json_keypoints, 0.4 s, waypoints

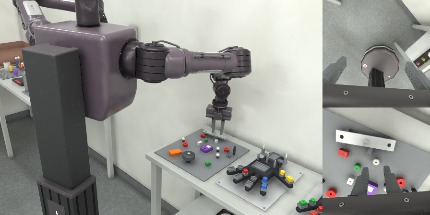R 547 -284 64, 0 0 -100, 19 -98 0, 27. L 424 288 314, 0 -1 -100, 39 -92 0, 110. Base. Camera -679 -684 747, 79 45 -41, 50 -87 1
{"right": {"points": [547.4, -284.4, 183.8, 542.7, -261.3, 63.9, 551.4, -307.5, 63.8]}, "left": {"points": [424.8, 288.4, 434.1, 449.8, 227.9, 314.4, 399.2, 347.7, 313.9]}, "base": [0.0, 0.0, 0.000]}

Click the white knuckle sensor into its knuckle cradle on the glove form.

{"right": {"points": [549.1, -284.2, 142.8, 545.1, -261.5, 22.7, 554.2, -307.6, 22.8]}, "left": {"points": [424.1, 287.7, 434.5, 449.2, 227.2, 314.8, 398.7, 347.0, 314.2]}, "base": [0.1, 0.0, 0.000]}
